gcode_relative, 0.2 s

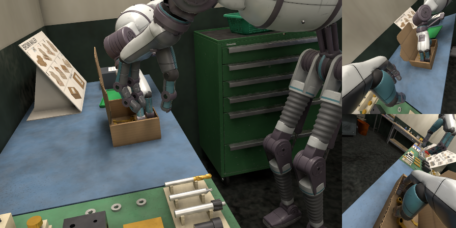R 783 97 876, 0 0 -100, 15 99 0, 38, tips 21 29 153, 30 87 155, 6 88 154. L 839 355 1031, -1 0 -100, -64 77 1, 42, tips 21 -27 153, 30 -89 154, 6 -89 155. Base. Camera 1034 920 1243, -36 -85 -38, -91 41 -9

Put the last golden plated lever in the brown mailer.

T1 G91 G1 X0.0 Y0.0 Z0.0 A0.0 B0.0 C0.0 S38.5
T2 G91 G1 X-0.7 Y-15.8 Z4.0 A1.1 B-2.4 C-9.0 S41.9
